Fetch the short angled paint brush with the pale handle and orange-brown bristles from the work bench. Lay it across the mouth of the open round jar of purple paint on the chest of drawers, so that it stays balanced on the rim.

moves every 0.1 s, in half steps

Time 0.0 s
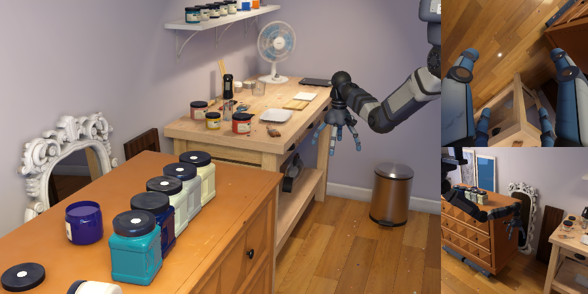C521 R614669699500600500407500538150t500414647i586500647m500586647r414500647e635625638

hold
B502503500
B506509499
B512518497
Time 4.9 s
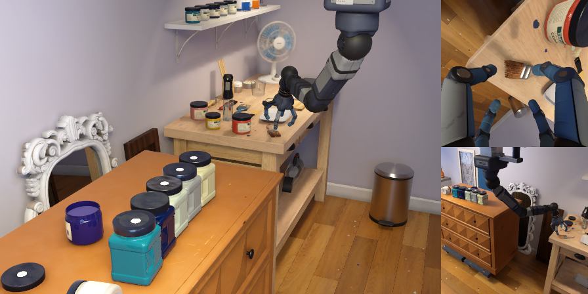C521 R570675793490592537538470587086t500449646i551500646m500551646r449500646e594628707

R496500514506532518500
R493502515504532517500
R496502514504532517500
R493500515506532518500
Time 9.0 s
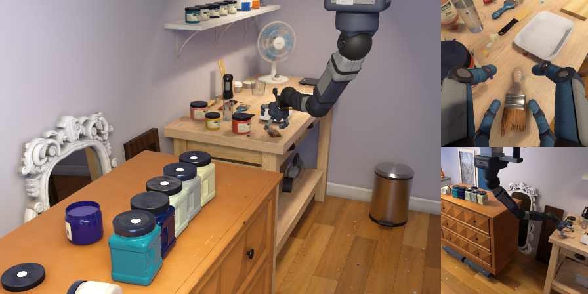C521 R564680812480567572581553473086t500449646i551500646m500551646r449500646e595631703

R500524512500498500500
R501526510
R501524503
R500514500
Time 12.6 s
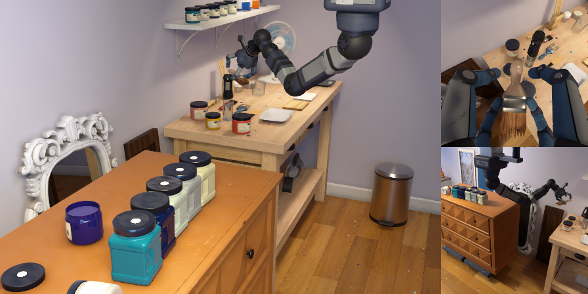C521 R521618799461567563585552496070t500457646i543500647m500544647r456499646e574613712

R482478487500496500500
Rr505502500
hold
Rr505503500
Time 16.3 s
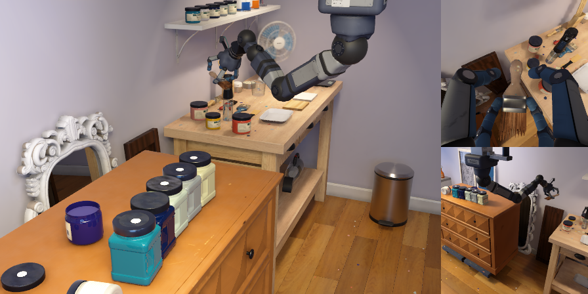C521 R501616772457567560585552503070t500457646i543500647m500543647r456500647e560612690

B491500504
B492500503
Rm495493498 B493500503
B495500502
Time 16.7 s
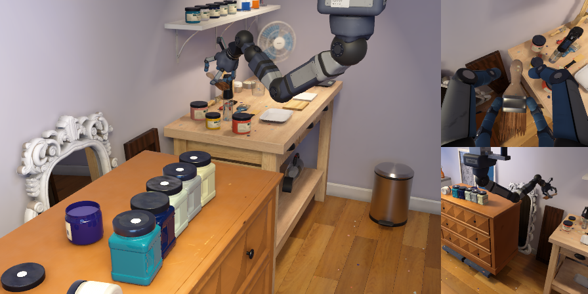C521 R498616767456567560585552504069t500457646i543500647m500543647r456500647e558612686

B496500502
hold
Rr509504498
B499500500
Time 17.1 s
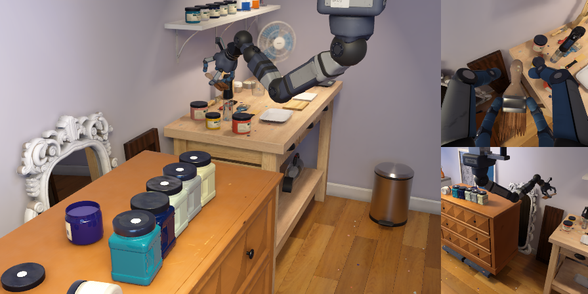C521 R497616766456567560585552504070t500457646i543500647m500543646r456500647e558612685

B497500501
B496500502
B494500503
B493500503
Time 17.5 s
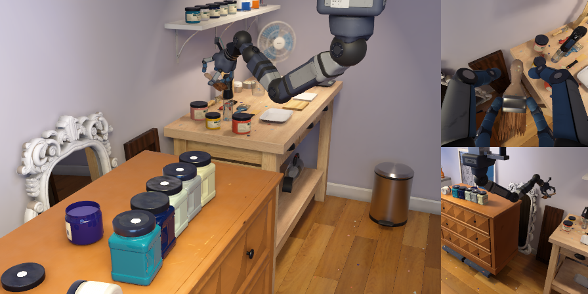C521 R496616764455567559585552505070t500457646i543500647m500543646r457499647e557612683

Rm494493498 B492500503
Rr508505498 B491500504
Rm494493499 B490500504
B490500504
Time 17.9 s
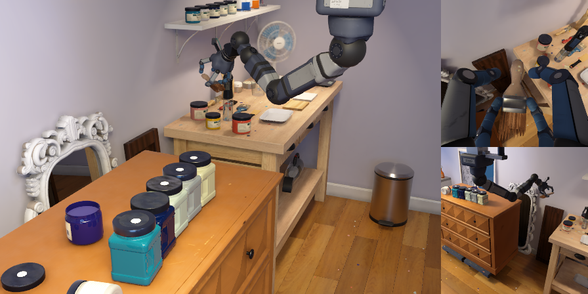C521 R493616759455567559585552505070t500457646i543500647m500544646r457499646e555612679

B490500504
B490500504
Rm495491498r508506499 B490500504
B491500504
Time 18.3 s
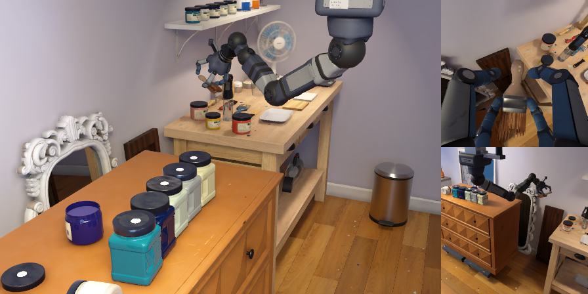C521 R490616754454567558585552507071t500457646i543500647m500544647r457500646e552612674

Rr507506499 B492501504
B493501503
B495500502
Rm495491498 B497499501
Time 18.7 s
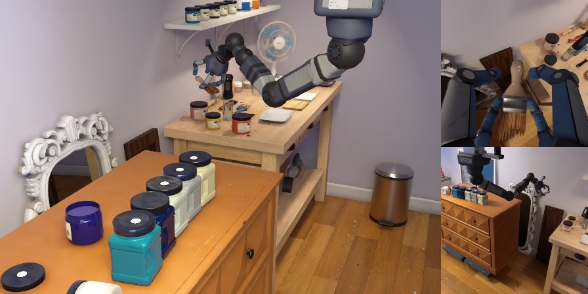C521 R487616750454567558585552507070t500457646i543500647m500544647r457500647e551612671

B498500501
hold
B499500501
Rm495490498 B497500501
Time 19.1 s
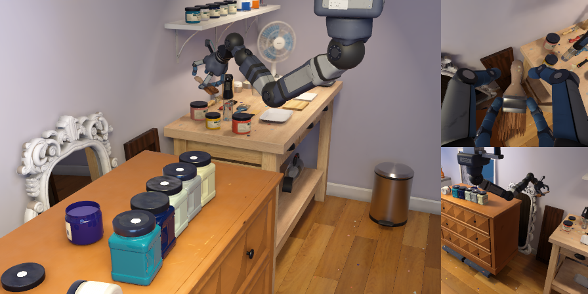C521 R487616749453567558585552508070t500457646i543500647m500544646r457500647e550612670

B495500502
Rm495490499r508506498 B494500502
B493500503
B492500504
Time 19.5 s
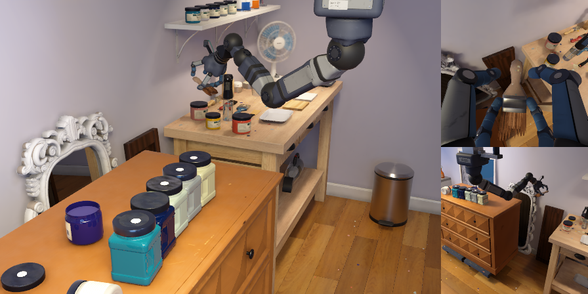C521 R485616746453567558585552508070t500457646i543500647m500543647r457500647e549612668

B491500504
Rm494491498 B490500504
B490500504
B490500504
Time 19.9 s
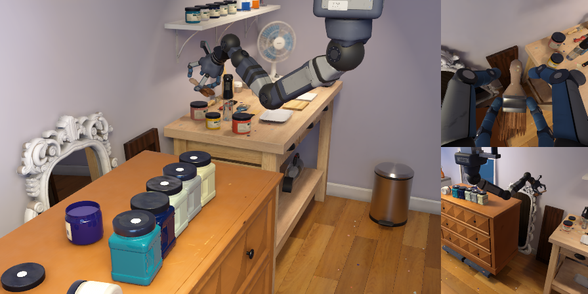C521 R482616741452567557585552509069t500457646i543500647m500543647r456500647e547612663

B490500504
Rr509506498 B490500504
Rm494491497 B491500504
B492500503
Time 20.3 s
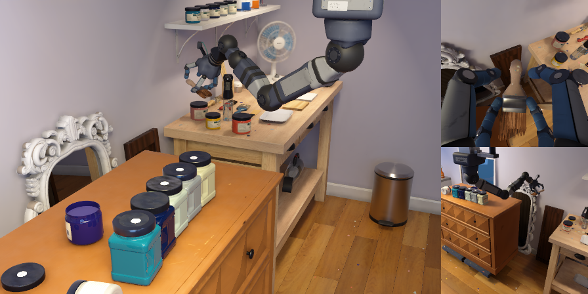C521 R479616735452567556585552510069t500457646i543500647m500543647r456500647e545612658

Rm494492497 B494500503
B495500502
Rm494492498 B496500502
hold
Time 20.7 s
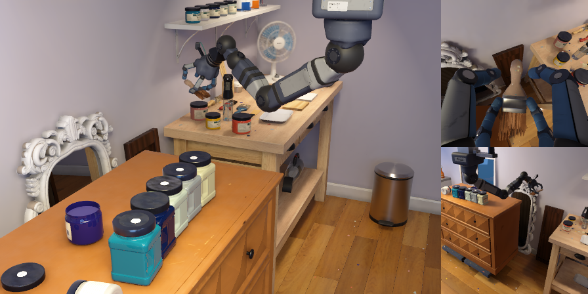C521 R477616732451567556584552511069t500457646i543500647m500543646r456500647e544612656

hold
Rr510506497 B499500500
B497500501
B495500502
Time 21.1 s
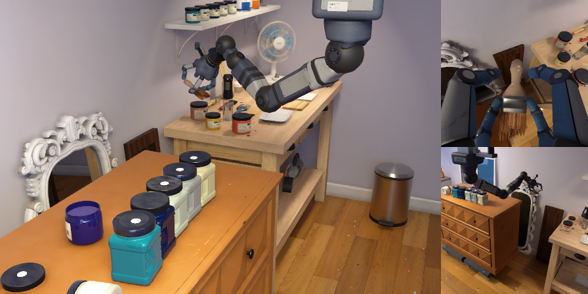C521 R477616731451567556584552511070t500457646i543500647m500543646r457500646e544612655

Rm494492499 B494500503
Rr509507498 B493500503
B492500503
B490500504
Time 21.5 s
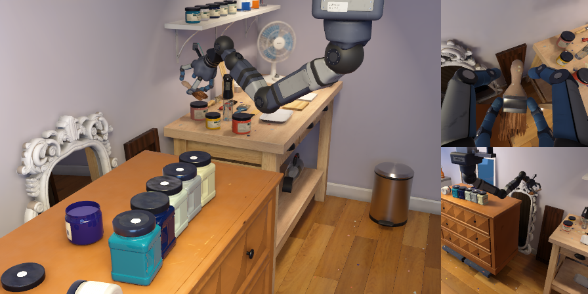C521 R475616728451567555584552512071t500457646i543500647m500544647r457500646e543612652

Rm494490498 B490500504
B490500504
Rr508506499 B490500504
B490500505
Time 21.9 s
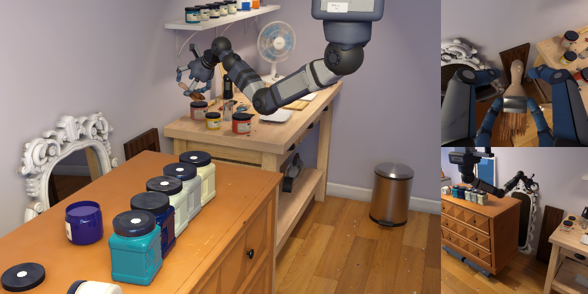C521 R472616722450567555584552513071t500457646i543500647m500544647r457500646e541612647

Rm493489498 B491500504
B491500504
B492500503
B494500503
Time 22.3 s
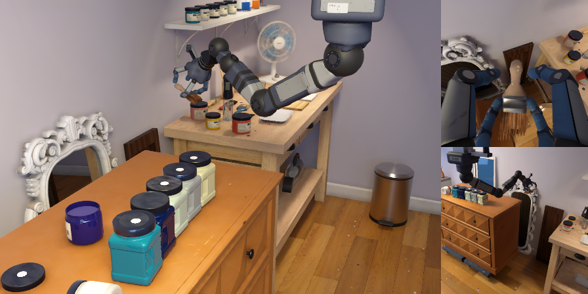C521 R469616717449567554584552514070t500457646i543500647m500543647r456500647e539612643

Rr510506498 B495500502
B496500501
Rr510505498
hold
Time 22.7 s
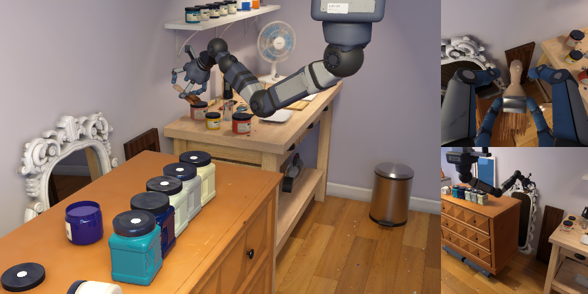C521 R469616715449567554584552514070t500457646i543500647m500543647r456500647e538612641

Rr511505498 B499500501
B497500502
B495500502
B494501503
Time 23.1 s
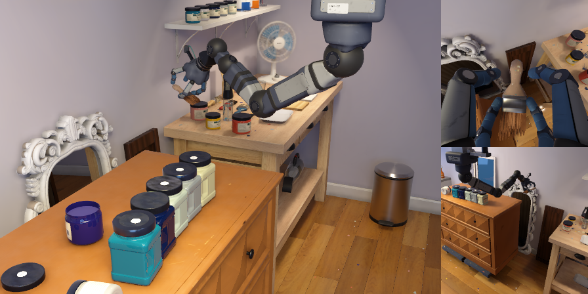C521 R468616713449567554584552514069t500457646i543500647m500543647r457500647e538612640

B492501503
B491500504
B491499504
B490500504
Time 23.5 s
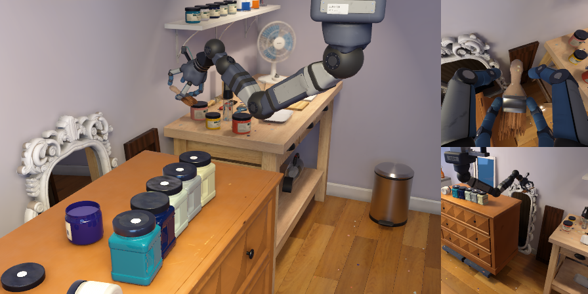C521 R465616708448567553584552515069t500457646i543500647m500543647r457500647e536612636

B490500504
Rm494491498r511506498 B490500504
B490500504
B491500504
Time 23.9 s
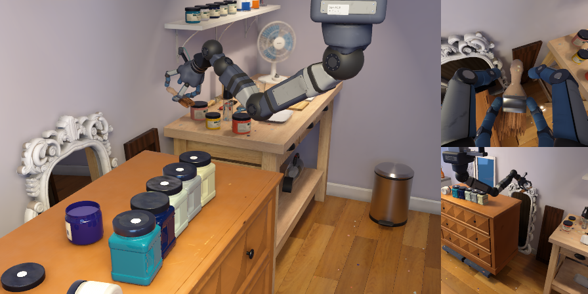C521 R463616703448567553584552516070t500457646i543500647m500543647r457500647e535612631

B492500504
B493500503
Rr510507497 B493500503
B495500502
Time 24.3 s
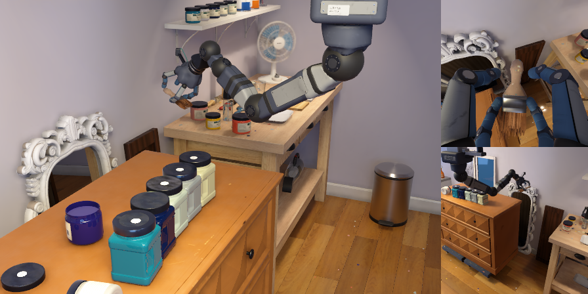C521 R461616698447567552583552517070t500457646i543500647m500543647r457500647e533612627

B497500501
hold
Rm493491497 B499500501
Rr510507498 B498500501
